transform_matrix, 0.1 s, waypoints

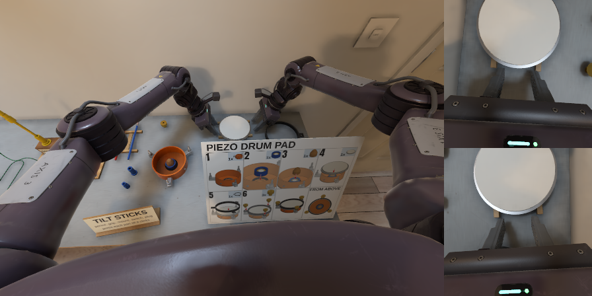R 594 -229 835, 3 42 -91, 100 -7 0, 44. L 605 -49 830, -4 -45 -89, -100 7 1, 44. Base. Camera 126 -12 1426, 53 -8 -85, -14 -99 0
right matrix: 0.066 0.997 0.032 0.594 0.904 -0.073 0.421 -0.229 0.422 0.002 -0.907 0.835; gripper: 0.044
left matrix: -0.059 -0.998 -0.036 0.605 -0.890 0.069 -0.450 -0.049 0.452 0.005 -0.892 0.830; gripper: 0.044
base: 0.000 0.000 0.000

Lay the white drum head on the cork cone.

right matrix: 0.065 0.997 0.032 0.597 0.903 -0.072 0.423 -0.222 0.424 0.002 -0.906 0.822
left matrix: -0.057 -0.998 -0.042 0.607 -0.894 0.069 -0.443 -0.058 0.444 0.012 -0.896 0.821
base: 0.000 0.001 0.001
